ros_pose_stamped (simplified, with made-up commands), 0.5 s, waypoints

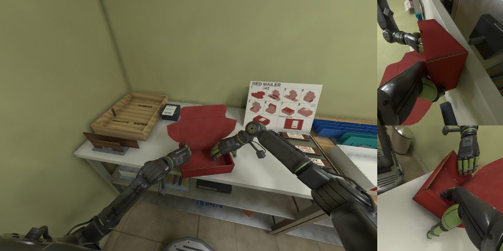R 520 -98 19, 15 0 -99, -31 95 -5, 96, tips 15 -12 123, 21 106 124, 4 107 125, -13 107 121, -27 102 103. L 482 126 52, 80 26 -53, -31 95 0, 13, tips 15 -35 123, 21 -64 125, 4 -60 124, -12 -60 122, -27 -62 109. Base. Camera 103 15 580, 74 14 -66, 18 -98 0
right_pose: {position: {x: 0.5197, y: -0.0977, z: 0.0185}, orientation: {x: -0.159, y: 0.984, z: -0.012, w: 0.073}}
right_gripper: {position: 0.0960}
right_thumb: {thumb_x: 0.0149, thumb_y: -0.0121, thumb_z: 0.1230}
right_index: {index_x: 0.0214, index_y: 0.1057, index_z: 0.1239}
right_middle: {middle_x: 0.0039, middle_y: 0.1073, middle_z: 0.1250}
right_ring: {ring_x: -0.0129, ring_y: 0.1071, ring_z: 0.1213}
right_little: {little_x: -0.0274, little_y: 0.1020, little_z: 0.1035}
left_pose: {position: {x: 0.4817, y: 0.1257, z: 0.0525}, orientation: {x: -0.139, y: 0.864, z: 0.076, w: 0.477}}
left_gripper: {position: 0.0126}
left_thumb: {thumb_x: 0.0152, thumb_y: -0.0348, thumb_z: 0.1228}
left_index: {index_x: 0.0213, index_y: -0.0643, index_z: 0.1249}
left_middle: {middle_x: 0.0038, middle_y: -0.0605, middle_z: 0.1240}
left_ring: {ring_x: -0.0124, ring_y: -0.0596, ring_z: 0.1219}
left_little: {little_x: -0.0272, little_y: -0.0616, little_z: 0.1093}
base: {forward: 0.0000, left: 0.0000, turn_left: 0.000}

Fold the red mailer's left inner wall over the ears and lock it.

right_pose: {position: {x: 0.5180, y: -0.0986, z: 0.0099}, orientation: {x: -0.161, y: 0.984, z: -0.030, w: 0.069}}
right_thumb: {thumb_x: 0.0152, thumb_y: -0.0127, thumb_z: 0.1231}
right_index: {index_x: 0.0214, index_y: 0.1060, index_z: 0.1240}
right_middle: {middle_x: 0.0059, middle_y: 0.1073, middle_z: 0.1260}
right_ring: {ring_x: -0.0128, ring_y: 0.1064, ring_z: 0.1217}
right_little: {little_x: -0.0280, little_y: 0.1044, little_z: 0.1018}
left_pose: {position: {x: 0.4800, y: 0.1165, z: 0.0456}, orientation: {x: -0.143, y: 0.906, z: 0.070, w: 0.393}}
left_gripper: {position: 0.0146}
left_thumb: {thumb_x: 0.0154, thumb_y: -0.0327, thumb_z: 0.1232}
left_index: {index_x: 0.0212, index_y: -0.0665, index_z: 0.1252}
left_middle: {middle_x: 0.0040, middle_y: -0.0626, middle_z: 0.1239}
left_ring: {ring_x: -0.0124, ring_y: -0.0618, ring_z: 0.1218}
left_little: {little_x: -0.0271, little_y: -0.0638, little_z: 0.1093}
base: {forward: -0.0002, left: -0.0002, turn_left: 0.000}
